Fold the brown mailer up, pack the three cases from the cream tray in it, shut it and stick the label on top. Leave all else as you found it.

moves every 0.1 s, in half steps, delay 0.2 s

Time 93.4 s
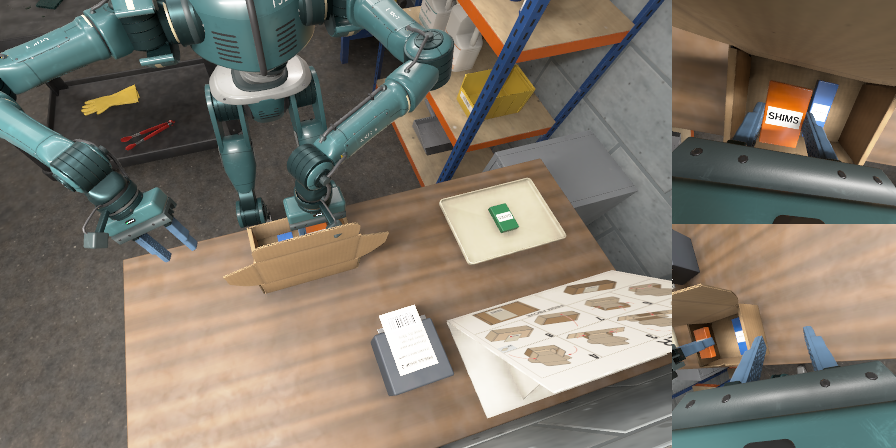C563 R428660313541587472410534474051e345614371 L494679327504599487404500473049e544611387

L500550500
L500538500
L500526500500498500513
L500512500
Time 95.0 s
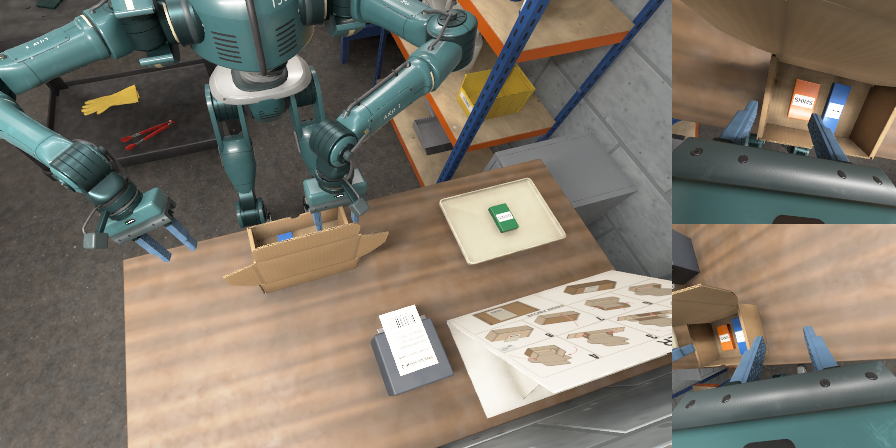C563 R428660313541587472410534474051e345614371 L510666335505598483404500472069e559604398

L622498523e562506568
L626504517e549510561
L626508512503500501500
L628508512503498501500
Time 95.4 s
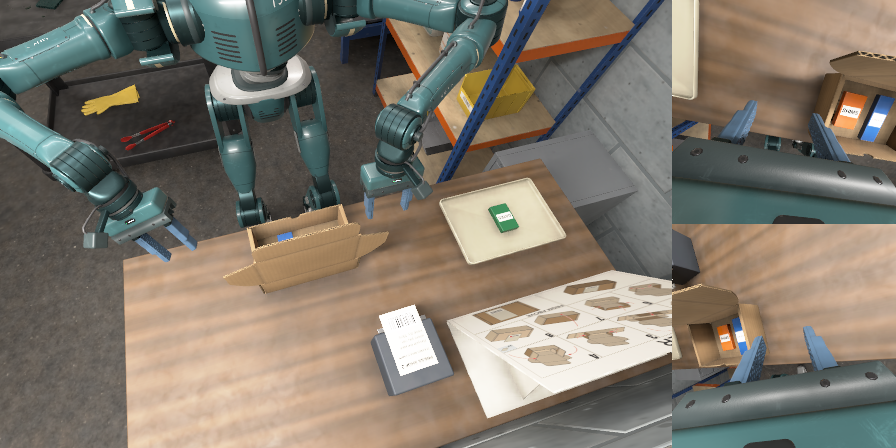C563 R428660313541587472410534474051e345614371 L537666340505598483404500472069e574605413

L628508512
L626506512502500499500
L623506512502500499500e517506534
L625506511e511504523
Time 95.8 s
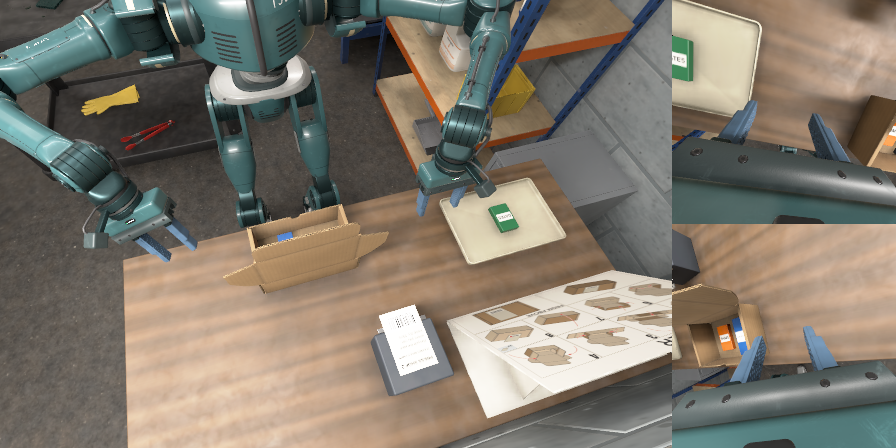C563 R428660313541587472410534474051e345614371 L565667343504599485404499472069e580609424

L625506511502500499500e507508514
L627508514e504510505
L626508512502498499500
L616506511
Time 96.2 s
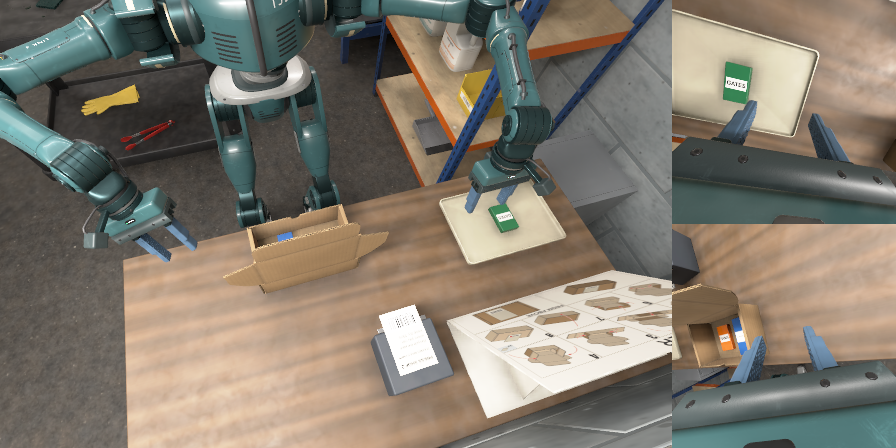C563 R428660313541587472410534474051e345614371 L589668345503599486404499472069e582610428

L571504505
hold
L499500498
hold
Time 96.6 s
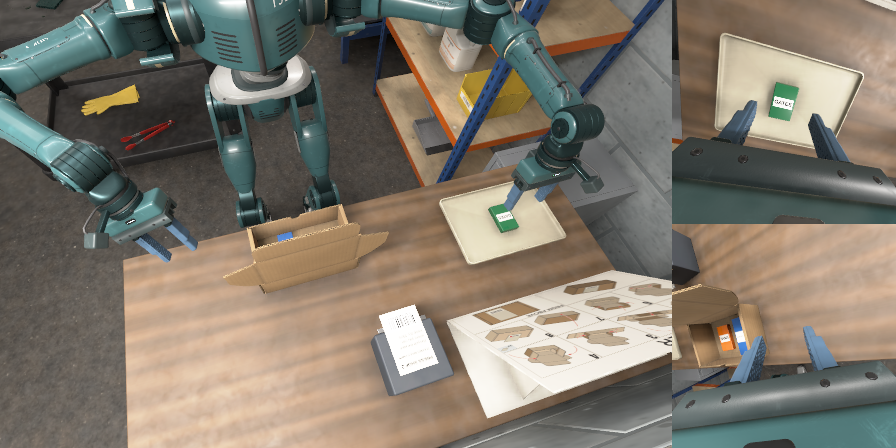C563 R428660313541587472410534474051e345614371 L608670347503599487404499471069e581612426

hold
hold
hold
L499500498
